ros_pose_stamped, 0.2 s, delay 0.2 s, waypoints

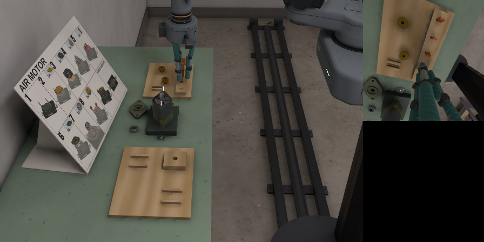R 543 -220 45, 0 0 -100, -49 -87 0, 20. Base. Camera 457 1156 874, 5 -80 -60, -100 -5 -2
pose: {position: {x: 0.5429, y: -0.2196, z: 0.0447}, orientation: {x: 0.967, y: -0.254, z: 0.001, w: 0.001}}
gripper: {position: 0.0200}
base: {forward: 0.0000, left: 0.0000, turn_left: 0.000}

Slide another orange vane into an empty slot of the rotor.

pose: {position: {x: 0.5429, y: -0.2196, z: 0.0449}, orientation: {x: 0.967, y: -0.254, z: 0.002, w: 0.001}}
gripper: {position: 0.0000}
